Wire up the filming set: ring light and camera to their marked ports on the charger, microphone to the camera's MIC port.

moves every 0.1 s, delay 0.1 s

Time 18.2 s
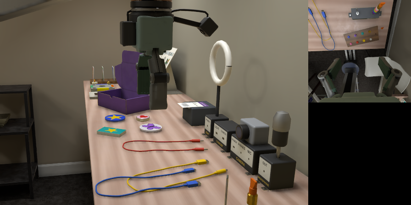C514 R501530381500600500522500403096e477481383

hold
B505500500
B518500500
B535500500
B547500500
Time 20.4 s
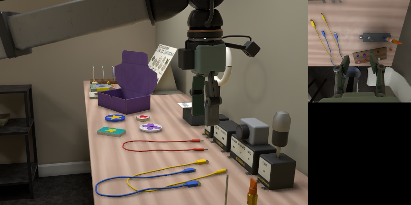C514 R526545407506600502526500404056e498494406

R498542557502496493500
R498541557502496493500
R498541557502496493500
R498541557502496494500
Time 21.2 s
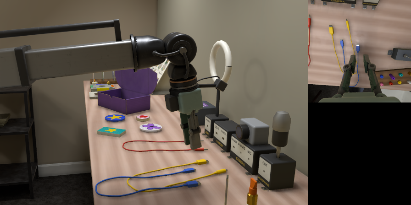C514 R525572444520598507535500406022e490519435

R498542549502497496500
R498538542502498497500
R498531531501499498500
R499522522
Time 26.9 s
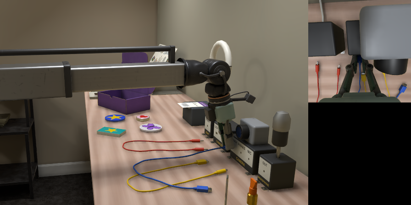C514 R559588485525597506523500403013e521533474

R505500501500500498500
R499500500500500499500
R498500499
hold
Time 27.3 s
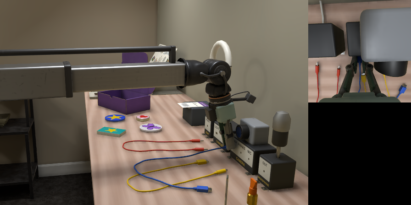C514 R559588485525597506523500403013e521533474

R498500499
hold
hold
R498500499500500500515
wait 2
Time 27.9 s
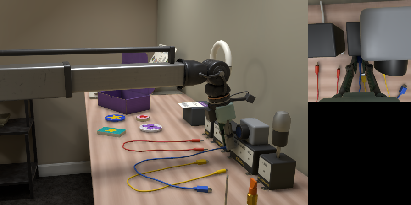C514 R558588485526596506523500403015e520533473

hold
hold
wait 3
R497492500
R493486501
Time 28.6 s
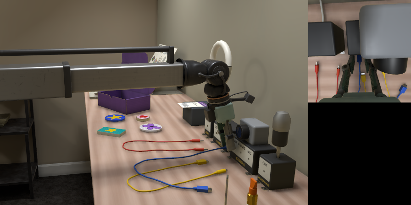C514 R558588484526596506523500403028e520533473

R484482507500502501500
R474486516500505501500
R463496529500510501500
R455506538500514500500
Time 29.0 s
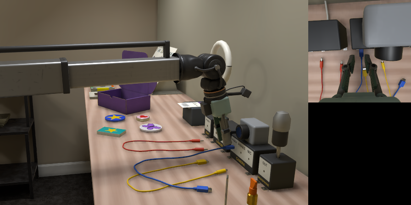C514 R553583487525597505520500402028e513529477

R456514539500515500500
R463518534500513500500
R475515523500509500500
R486511513
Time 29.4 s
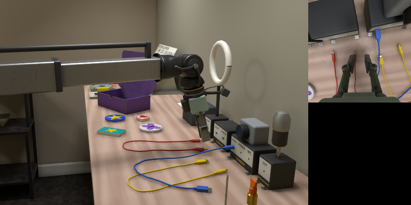C514 R539587499526597501505500400028e501533489

R493506507
hold
hold
hold
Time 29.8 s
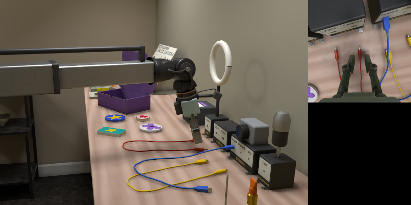C514 R537589502526597501502500400028e499534491

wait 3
R501505500
R502511500
R503518499
R504521499500499500500
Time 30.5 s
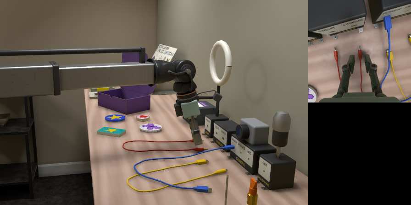C514 R537593501526597501502500400028e500537491

R504517499
R503511500
hold
R500503500
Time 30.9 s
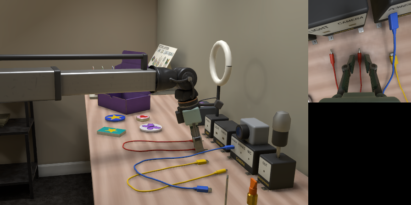C514 R538596501526597501503500400028e501541491

hold
R500501500500500500472
hold
hold
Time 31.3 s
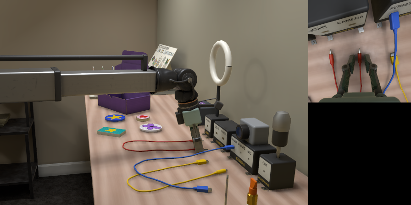C514 R538597501526597501503500400017e501541491

hold
hold
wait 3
R501492498
R502482495
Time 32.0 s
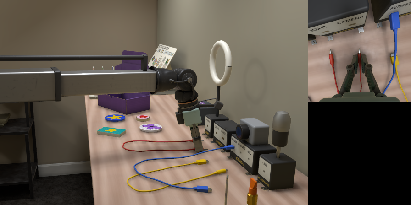C514 R538596501526597501503500400010e501541491

R505467487500498500500
R508456478500496500500
R514459462500493500500
R519470448500492501500
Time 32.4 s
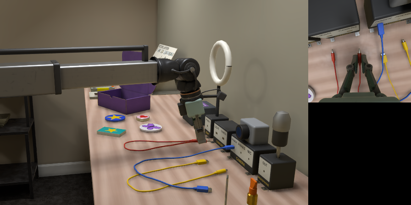C514 R540585495526597502506500400010e503530485

R523484436500491500500
R525494432500491500500
R526500432500491500500
R527505435500492500500
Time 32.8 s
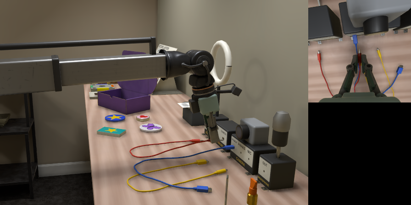C514 R548581474525597505516500401010e510527465

R528514450500493500500
R526521468
R520521485
R513515495
